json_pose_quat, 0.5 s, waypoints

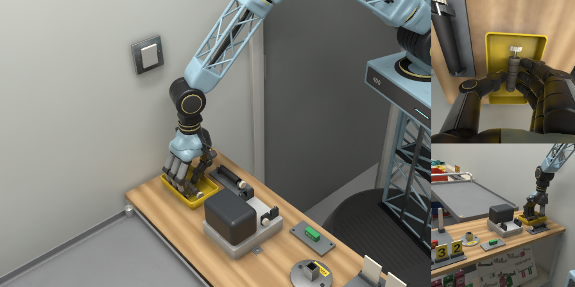R 804 -32 27, 4 2 -100, 96 29 5, 21, tips 0 -2 170, 30 42 178, 0 42 178, -30 41 178. Camera 1084 1014 975, -26 -75 -61, -93 37 -7
{"arm": {"position": [0.804, -0.032, 0.027], "rotation": [0.011, 0.598, 0.801, 0.021], "gripper": 0.021, "thumb": [0.000, -0.002, 0.170], "index": [0.030, 0.042, 0.178], "middle": [0.000, 0.042, 0.178], "ring": [-0.030, 0.041, 0.178]}}

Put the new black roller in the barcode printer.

{"arm": {"position": [0.766, -0.027, 0.069], "rotation": [0.028, 0.597, 0.801, 0.044], "gripper": 0.022, "ring": [-0.030, 0.042, 0.178]}}
